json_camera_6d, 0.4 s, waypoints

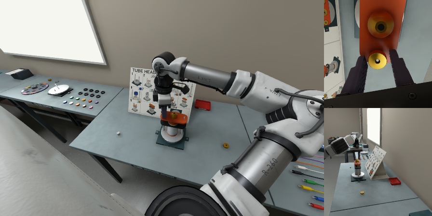R 8 19 511, 0 74 68, 6 68 -74, 36. Base. Camera 543, 0 -74 -68
{"arm": {"position": [0.008, 0.019, 0.511], "rotation": [0.998, -0.043, 0.041, 0.059, 0.675, -0.735], "gripper": 0.036}, "base": [0.000, 0.000, 0.000]}

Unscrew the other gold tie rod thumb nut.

{"arm": {"position": [0.008, 0.019, 0.511], "rotation": [0.971, -0.165, 0.173, 0.239, 0.657, -0.715], "gripper": 0.003}, "base": [0.000, 0.000, 0.000]}
